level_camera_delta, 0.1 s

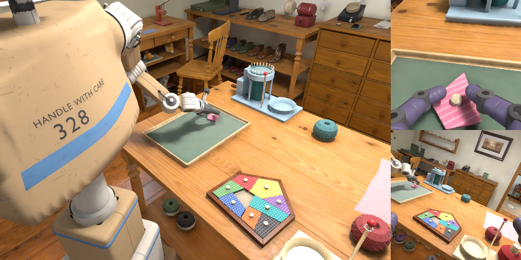R -36 388 146, 42 7 90, 88 -28 -39, 126, tips 0 -74 146, 0 74 147. L 62 677 1084, 46 60 66, 82 0 -57, 20, tips 0 19 146, 0 -18 147. Base. Camera 724, -2 59 81, 100 3 0

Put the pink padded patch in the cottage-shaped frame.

R500500500500500500500 L500502500500500500501t500501500i500500500 B500500500
